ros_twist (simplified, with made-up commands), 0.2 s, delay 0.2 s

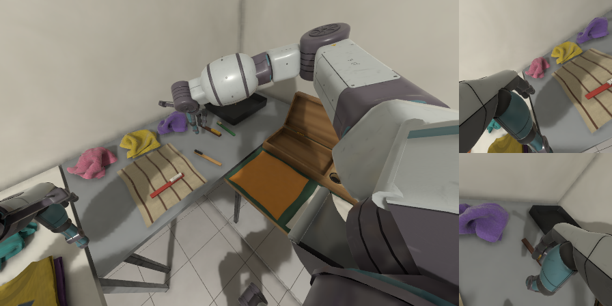R 739 -384 910, 0 1 -100, 55 -84 -1, 40, tips 21 28 153, 30 88 154, 5 88 154. L 560 128 1005, 0 0 -100, -100 0 0, 119, tips 22 14 152, 30 -130 154, 6 -130 154. Base. Head -45 48. Camera 187 -56 1403, 47 -47 -74, -71 -71 0

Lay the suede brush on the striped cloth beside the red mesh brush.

right_twist: {linear: {x: 0.069, y: -0.122, z: -0.052}, angular: {x: 0.02, y: 0.02, z: -0.60}}
right_gripper: {position: 0.041}
right_thumb: {thumb_x: 0.000, thumb_y: 0.000, thumb_z: 0.000}
right_index: {index_x: 0.000, index_y: 0.000, index_z: 0.000}
right_middle: {middle_x: 0.000, middle_y: 0.000, middle_z: 0.000}
left_twist: {linear: {x: 0.000, y: 0.000, z: 0.000}, angular: {x: 0.00, y: 0.00, z: 0.00}}
left_gripper: {position: 0.119}
left_thumb: {thumb_x: 0.000, thumb_y: 0.000, thumb_z: 0.000}
left_index: {index_x: 0.000, index_y: 0.000, index_z: 0.000}
left_middle: {middle_x: 0.000, middle_y: 0.000, middle_z: 0.000}
cmd_vel: {linear: {x: 0.000, y: 0.000}, angular: {z: 0.00}}
head: {pan: 0.00, tilt: 0.00}
